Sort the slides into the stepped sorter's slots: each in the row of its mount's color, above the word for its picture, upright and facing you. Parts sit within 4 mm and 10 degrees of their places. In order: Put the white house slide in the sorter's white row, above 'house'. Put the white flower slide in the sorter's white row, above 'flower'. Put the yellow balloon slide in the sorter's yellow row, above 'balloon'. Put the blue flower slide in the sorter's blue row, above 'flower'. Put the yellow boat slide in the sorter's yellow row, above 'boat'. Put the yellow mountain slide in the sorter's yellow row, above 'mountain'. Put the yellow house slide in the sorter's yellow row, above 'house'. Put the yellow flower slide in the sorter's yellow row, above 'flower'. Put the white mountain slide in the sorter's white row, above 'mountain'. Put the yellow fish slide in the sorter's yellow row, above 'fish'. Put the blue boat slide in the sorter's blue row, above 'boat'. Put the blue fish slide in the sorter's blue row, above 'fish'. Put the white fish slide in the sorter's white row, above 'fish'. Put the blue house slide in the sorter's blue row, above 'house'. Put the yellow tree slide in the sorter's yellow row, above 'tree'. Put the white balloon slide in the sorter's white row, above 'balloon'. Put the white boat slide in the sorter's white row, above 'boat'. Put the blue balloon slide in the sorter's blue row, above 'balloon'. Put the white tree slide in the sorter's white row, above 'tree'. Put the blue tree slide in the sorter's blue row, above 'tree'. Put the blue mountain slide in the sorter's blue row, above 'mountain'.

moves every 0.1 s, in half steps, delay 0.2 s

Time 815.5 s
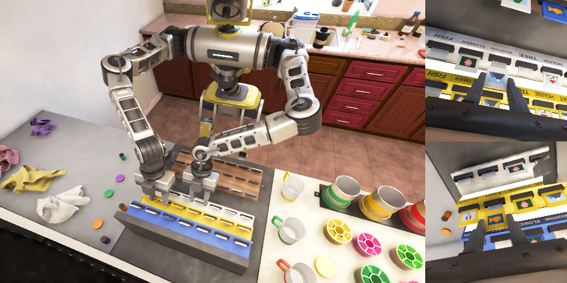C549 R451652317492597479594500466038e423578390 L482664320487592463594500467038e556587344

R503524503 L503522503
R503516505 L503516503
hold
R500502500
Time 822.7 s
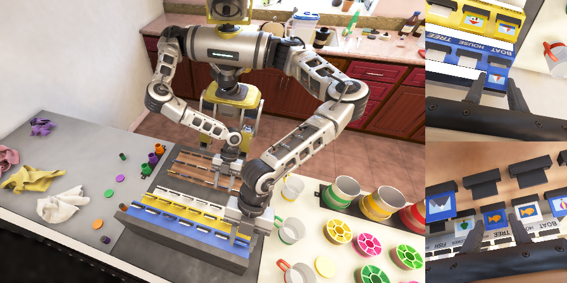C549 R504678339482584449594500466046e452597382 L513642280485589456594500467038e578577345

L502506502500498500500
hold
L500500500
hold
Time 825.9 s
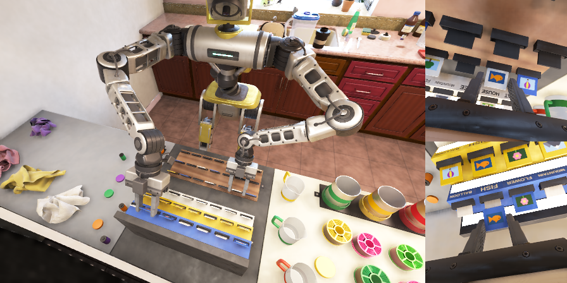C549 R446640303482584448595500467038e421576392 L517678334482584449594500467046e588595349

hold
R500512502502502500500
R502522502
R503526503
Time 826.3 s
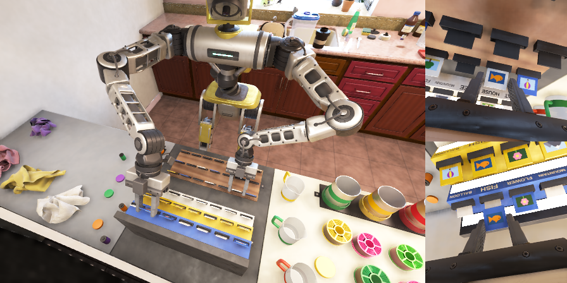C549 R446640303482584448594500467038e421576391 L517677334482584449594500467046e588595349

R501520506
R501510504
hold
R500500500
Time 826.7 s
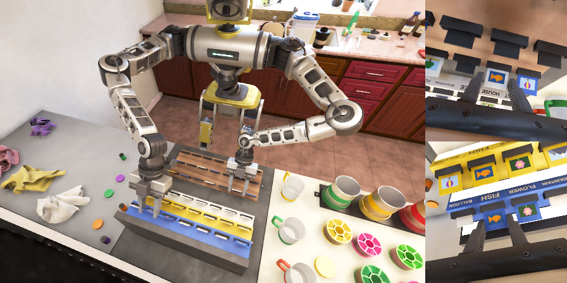C549 R447645304482584449594500466038e421578391 L517677334482584449594500467046e588595349

hold
R500500500500500500510 L500500500500500500489
R500500500500500500508
hold
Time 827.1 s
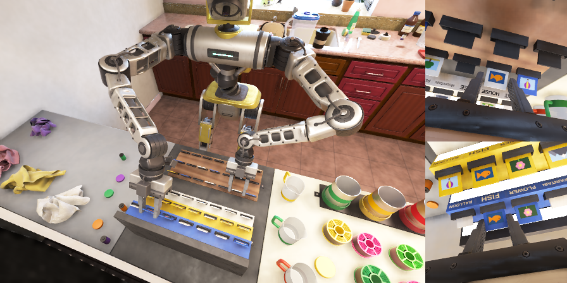C549 R447645304482584449594500467038e421578391 L517677334482584449594500467046e588595349

hold
L500500500500500500496
R502496508 L499492496
R504492518 L497480495
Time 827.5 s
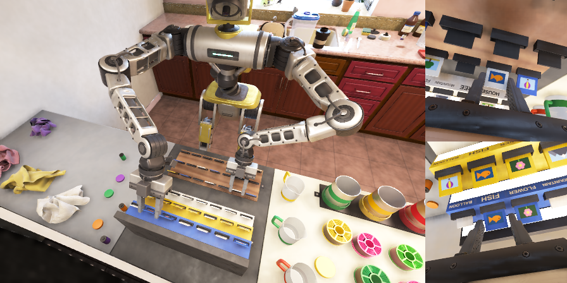C549 R447645304482584449594500467046e421578391 L517677334482584449594500467038e588595349

R502488536 L490462494
R500484553 L478450495
R488482574 L452448496e462472484
R476482587502500500500 L426454498e430478479
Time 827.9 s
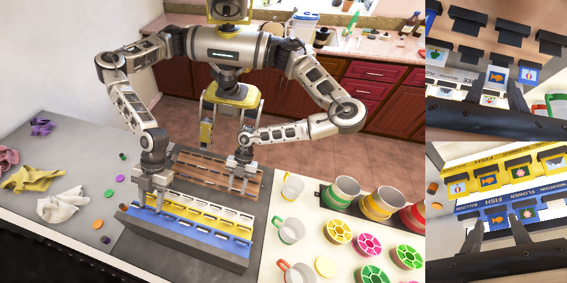C549 R447643309482584449594500467046e418576393 L516672333482584449594500467038e588593348

R464484594504500499500 L408468500e409488479
R455484594 L398482500
R451486593504500499500 L391488500
R446488590504500499500 L391492500
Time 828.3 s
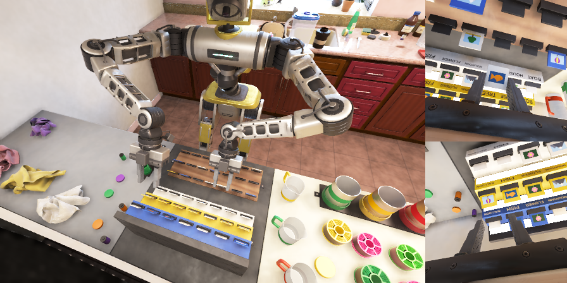C549 R442639328482585450594500467046e406571404 L499663333482584449594500467038e576588345

R444492590504500499500e448490589 L391494500e397508509
R444492588504500499500 L393496499e401508516
R448490581 L399498498e406506521
R453492574504500499500 L412502493500500500500e421512524
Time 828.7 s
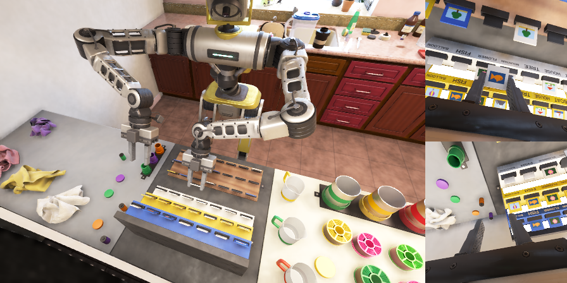C549 R431637348483586451594500467046e394569422 L475662333482584449594500467038e554591345

R463494562 L431506485e439512522
R471494545 L451512480e459516519
R480498531 L473514481e474514512
R487498517 L486510485
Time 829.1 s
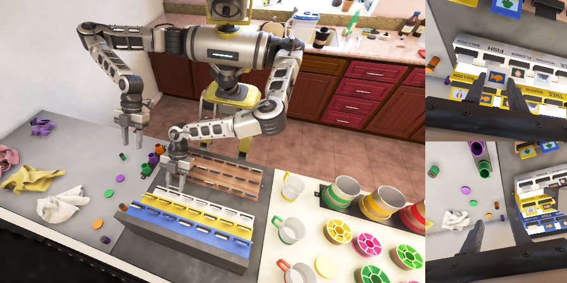C549 R422635363484586452594500467046e387571442 L458662331483584449594500467038e536593350

R495500507
R498498500
R500500500
hold
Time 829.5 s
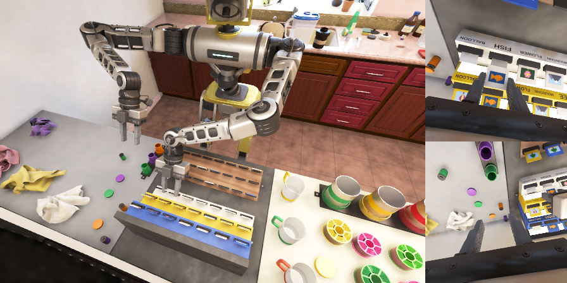C549 R419634366484587453594500467046e386572448 L455664329482584449594500467038e533595352

L500504498
R500500500 L502512500
L502522502
L503524503
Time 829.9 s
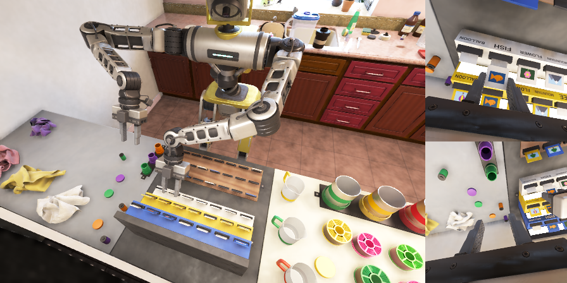C549 R419634366483587453594500467046e386572448 L455665328482584449594500467038e533595352

L501520506
hold
L500504500
hold
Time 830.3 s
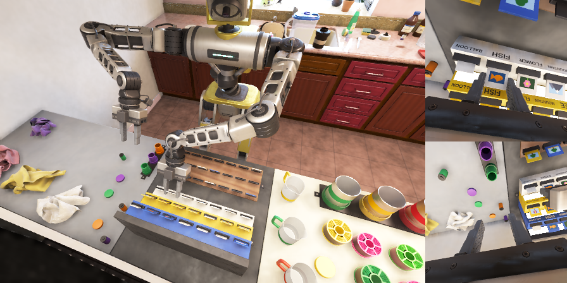C549 R419634366483587453594500467046e386572448 L456669329482584449594500467038e533597352

hold
L500502498500500500510
L500502498500500500508
hold
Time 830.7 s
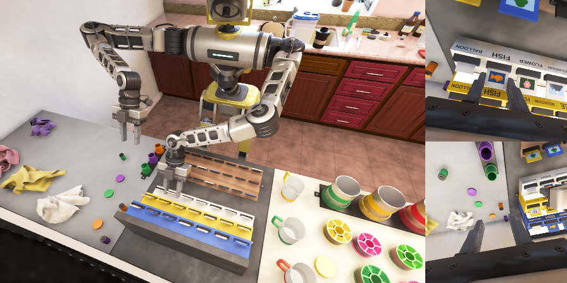C549 R419634366483587453594500467046e386572448 L456669329482584449594500467038e533598352

hold
L501498506
L505494513
L507490529
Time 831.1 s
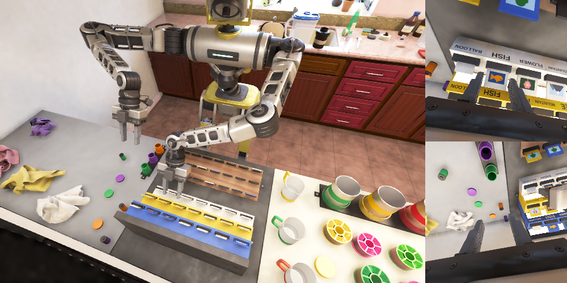C549 R419634366483587453594500467046e386572448 L456669329482584449594500467046e533598352

L507488552
L506488574e492490502
L503490596503500497500e483492508
L500494609507500496500e472502514
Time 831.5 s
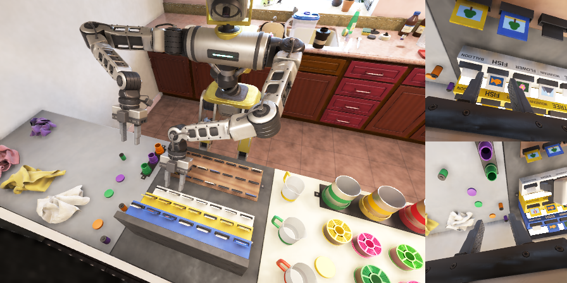C549 R419634366484587453594500467046e386572448 L457667338482584449594500467046e534597352

L496500612509500496500e467510520
L492510602510500498500e464518524
L493522586508500498500e467522526
L495536561
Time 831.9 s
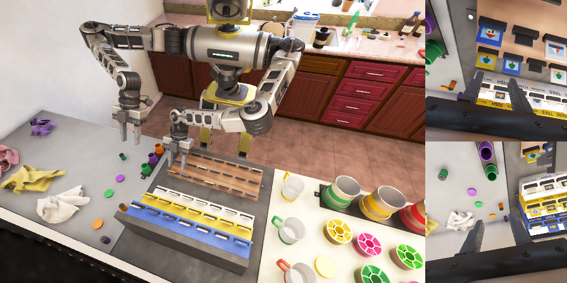C549 R419635366484587453594500467046e386572448 L457667361484587453594500467046e528597355

L495546532
L494544512
L496532501
L500518498
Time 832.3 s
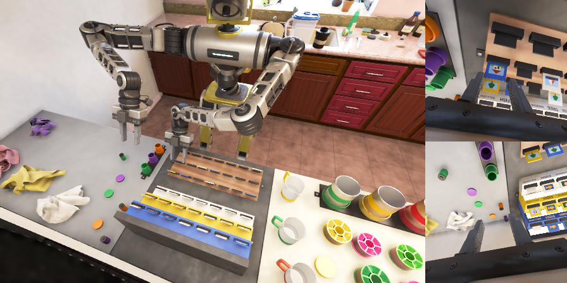C549 R419635366484587453594500467046e386572448 L456675372484588455594500467046e523603360

hold
hold
hold
L498500500500500500489
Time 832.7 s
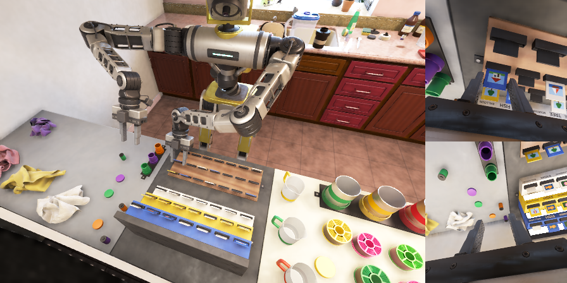C549 R419634366483587453594500467046e386572448 L456678371484588455594500467046e523606361

hold
hold
hold
L500494500500500500496
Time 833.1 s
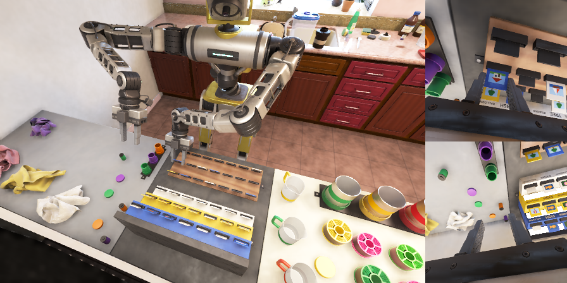C549 R419634366484587453594500467046e386572448 L455678371484588455594500467038e522606361

L499486496
L500470492
L508452488
L519438473e524456470
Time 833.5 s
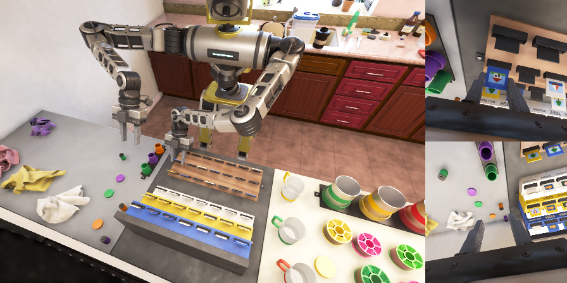C549 R419635366484587453594500467046e386572448 L455676371484588455594500467038e523605361

L532436452
R504498499 L544442431
R512494499 L549454415
R528488498 L551462409
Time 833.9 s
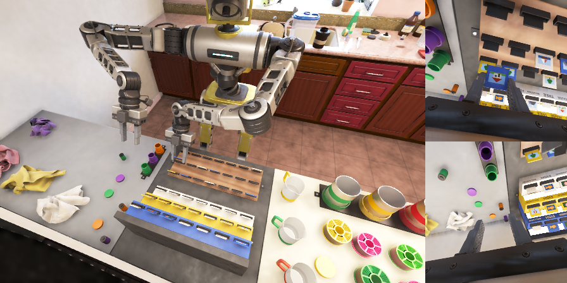C549 R419635366484587453594500467046e386572448 L460663363484588455594500467038e528597355

R546484494 L551468407e575468471
R564488492498500502500 L553470406e575466477
R576500491 L552470404e570468482
R576522491498500500500e527490418 L552470404
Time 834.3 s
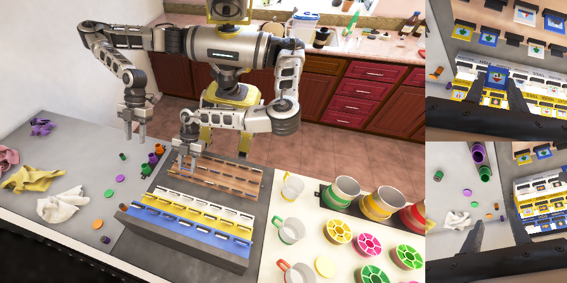C549 R427632365483586453594500467046e387570444 L471655344484588455594500467038e544590347

R568546493498500500500e527506418 L551470407
R558566493e526524423 L550466405
R548588493498500500500e527546428 L553472406
R537598490496500501500e529556436 L551470407
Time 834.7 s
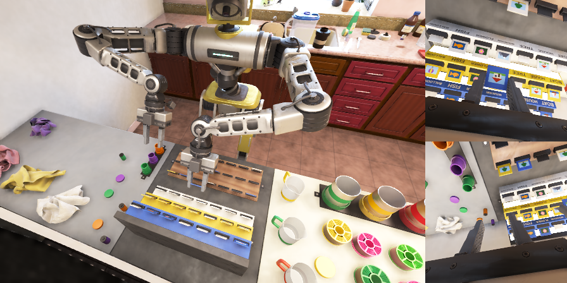C549 R442638363482585451594501467046e392568427 L482648323484588455594500467038e559583344

R528602488 L551468407
R518598488 L549470407
R510592488498500500500 L544478412
R506578488 L534486423
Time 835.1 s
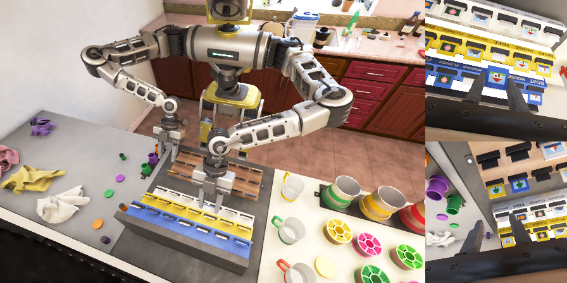C549 R450659361482585450594501467046e398580412 L493641303484588455594500467038e570580344

R500562492 L521498436
R499544494 L508506453
R499530496 L500510471
R500516498 L497506484
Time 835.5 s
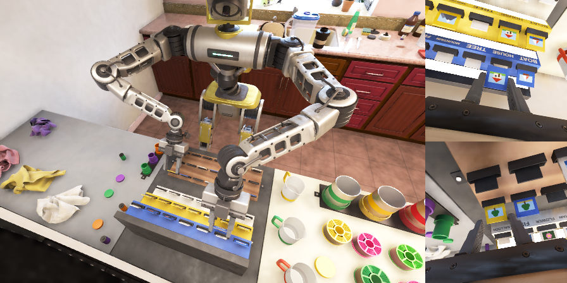C549 R450675359481584449594501466046e402591408 L500639287484588455594500467038e572580344

hold
hold
hold
hold
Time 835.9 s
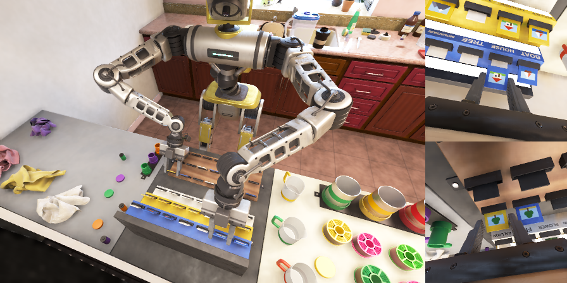C549 R450678358481584449594501467046e403594407 L499640284484588455594500467038e570582344

L502512502
L503524503502500500500
L503526503
L503518503
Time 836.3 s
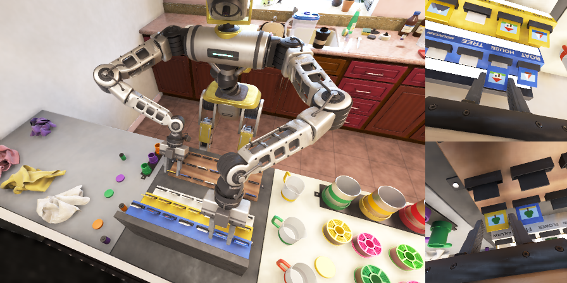C549 R450678358481584449594501467046e403594407 L499642284484588455594500467038e570582344

L501510504
hold
hold
R500500500500498500489 L500502500500500500510
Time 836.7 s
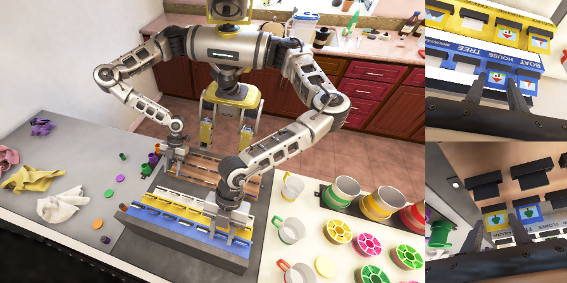C549 R450678358481584449594501467046e403594407 L500645285484588456594500467038e570584344

R502500500 L500502500500500500508
R500502500500500500500
hold
R500496498500500500496 L500496500
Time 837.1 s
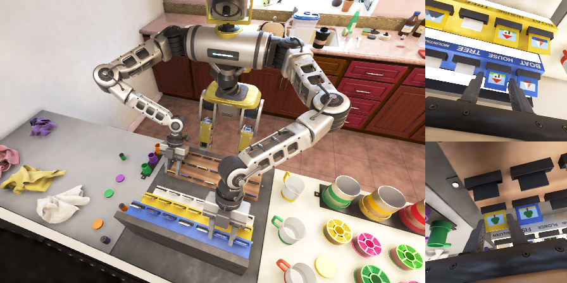C549 R451678358482584449595501467038e403594408 L500646285484588456594500467046e570584344

R499488494 L500492502
R500474490 L503486505
R505456487 L508478508
R517444476 L516470515
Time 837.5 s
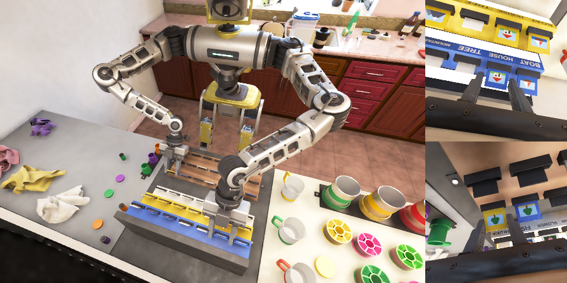C549 R450676357482584449595501467038e403593408 L500644285484588456594500467046e570584344

R534440458 L523464521
R549446442 L536466525
R560456431 L551470527e558478514
R565466426e563482445 L562480529498500500500e570482519
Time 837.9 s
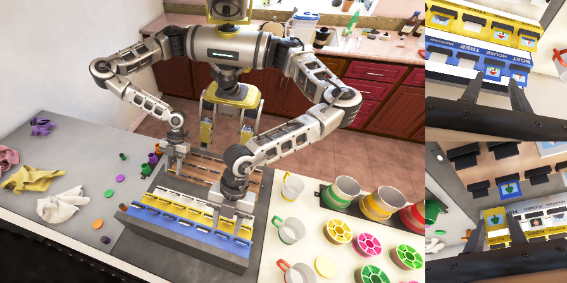C549 R455665350482584449594501467038e405587404 L504638289484588455594500467046e576581344

R567470424 L568490528e571492523
R567474424498500498500 L567498526498500500500e572500527
R567476424 L565502524e561500527
R567476424 L556502522498500500500
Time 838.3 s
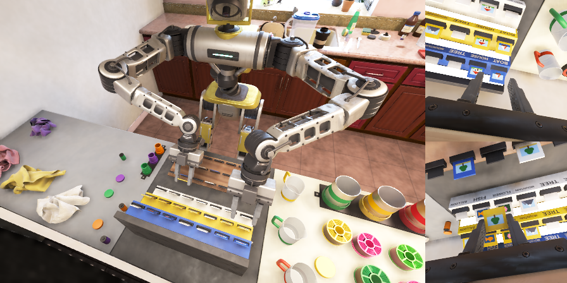C549 R469657334482584449594501467038e418583393 L517634295484587454594500467046e590577348

R567476424 L547502518
R561478425 L538500514
R554484431 L531500511
R539494438 L523500509
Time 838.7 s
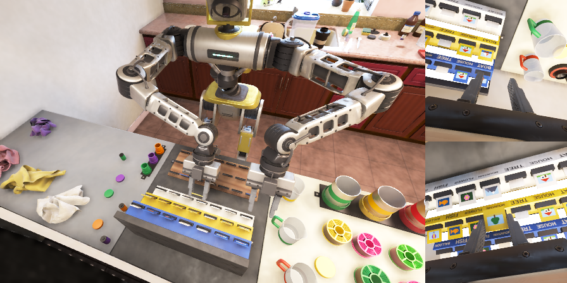C549 R484652317482584449594500467038e434583385 L529634299484587453594500467046e602578354

R523502448 L513500505
R509508459 L509500502
R502510473
R499508486
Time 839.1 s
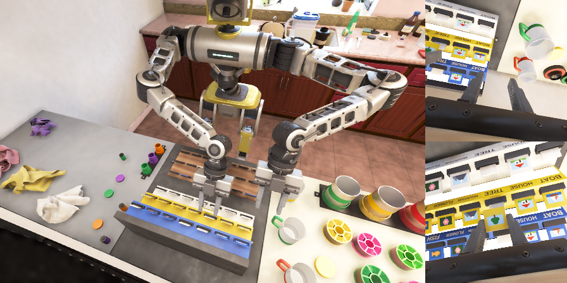C549 R491651305482584449594500467038e449586381 L533634301484587453594500467046e607578357

hold
hold
hold
R498514500502500500500
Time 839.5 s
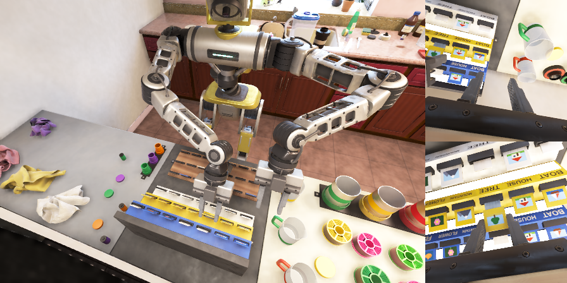C549 R491652302482584448594500467038e452588381 L534634301484587453594500467046e607578357

R496526501
R499526504
R501518504
R501512504
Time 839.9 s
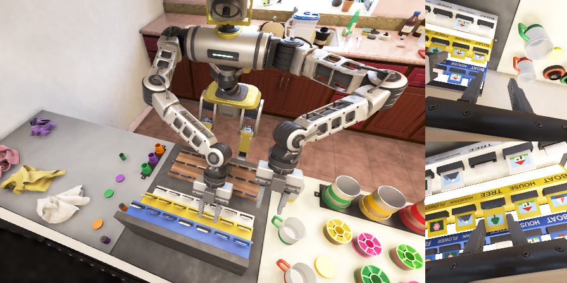C549 R491656302482584449594500467038e453589381 L534634301484587453594500467046e607578357

hold
hold
R500500500500500500510
R500500500500500500508
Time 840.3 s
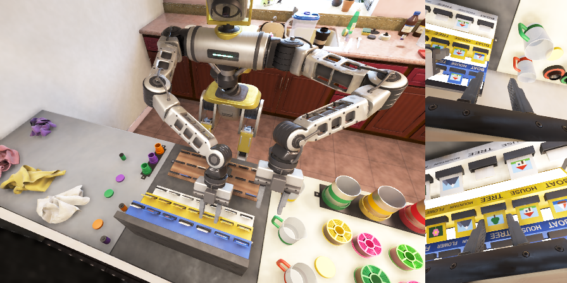C549 R491658303483584449594500467038e453590381 L534634301484587453594500467046e607578357

hold
hold
R500500502
R502498508
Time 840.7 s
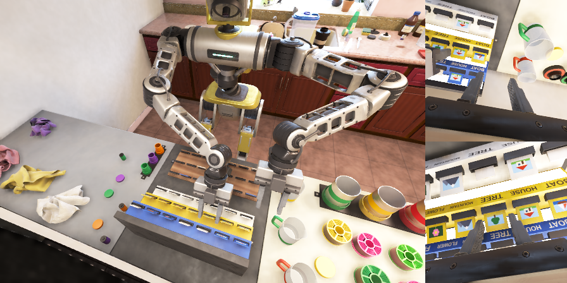C549 R491658303483584449595500467046e453590381 L534634301484587453594500467046e607578357

R504494518
R510490535
R515490550
R518494564504500499500
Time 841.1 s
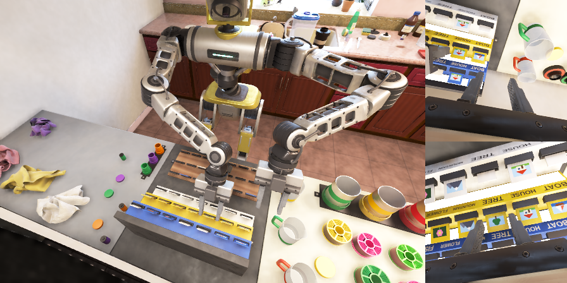C549 R492657306483584449594500467046e452590381 L534634301484587453594500467046e607578357

R516500572506502499500
R515504566506502499500
R510508553506500501500
R508508535506500499500
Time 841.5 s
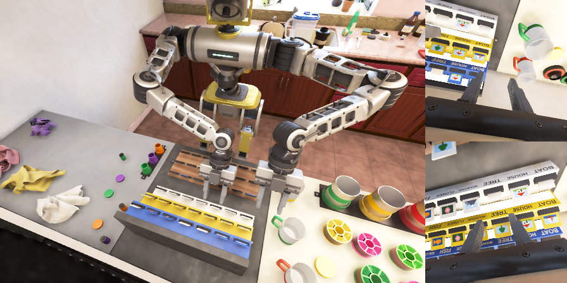C549 R495656320483585451594500467046e446586382 L534634301484587453594500467046e607578357

R504504520
R502502510
hold
hold
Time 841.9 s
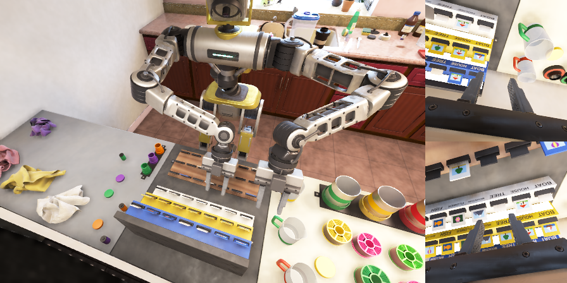C549 R497657326483587453594500467046e445586382 L534634301484587453594500467046e607578357

hold
B499500505
B499500518
R502500500 B500500535
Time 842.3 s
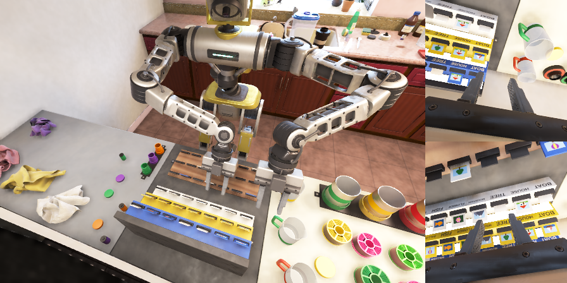C549 R497657327483587453594500467046e444586382 L534634301484587453594500467046e607578357

B500500551
R504500499 L504502499 B500500559
B500500560
B500500553
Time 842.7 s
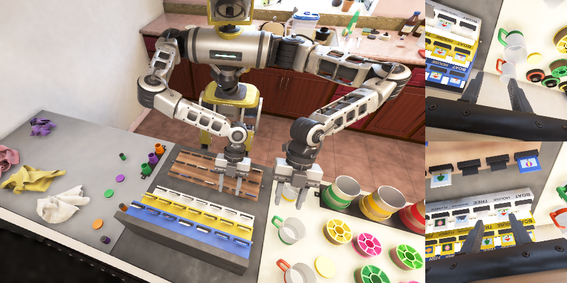C549 R511657325489587452598500478046e451586376 L551635304489587452598500478046e616578366

L498500500 B500500539
R498500500 B500500521
R496500499
L496500499
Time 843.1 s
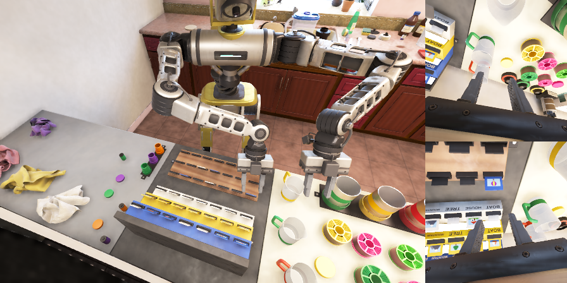C549 R529657326496587451600500492046e464586366 L571635311496587450600500492046e627578383

hold
hold
hold
R502502508502502500500
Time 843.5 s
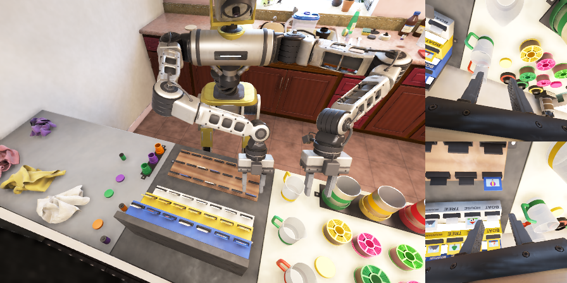C549 R529657326496587451600500492046e464586366 L571635311496587450600500492046e628578384

R506506519504504499500
R515510538508506498500
R518514553512510497500
R522518569518516496500
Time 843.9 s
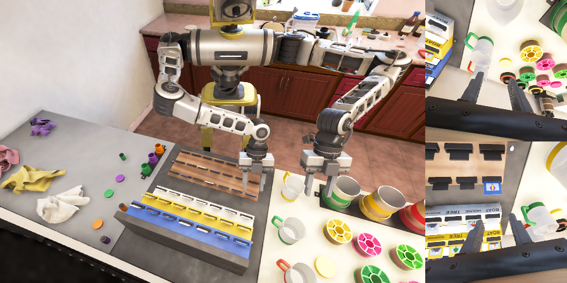C549 R530658329496588453600500490046e465586366 L571635311496587450600500492046e628578384

R526520578521520495500
R529524582524522497500
R528530580524522497500
R524542570520518496500
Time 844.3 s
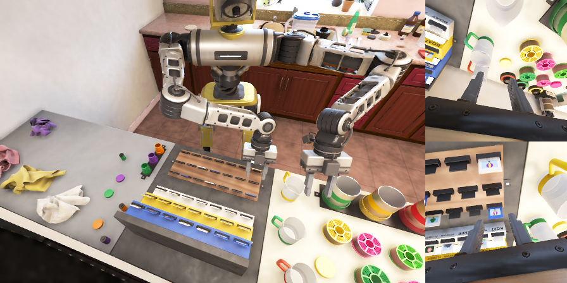C549 R535662344493594465598499478046e469590367 L571635311496587450600500492046e628578384

R519552557514510497500
R512554536506504499500
R505548513502502500500
R500536502
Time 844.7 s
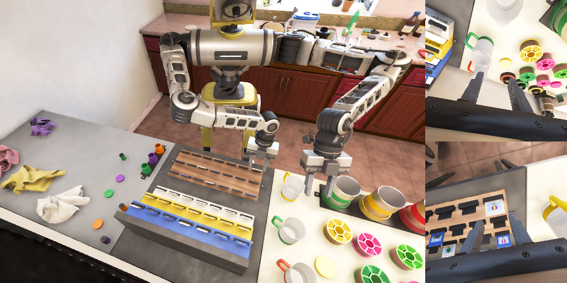C549 R540671358492597478595500467046e475597369 L571635311496587450600500492046e628578384

R500522498
R500510498
hold
hold
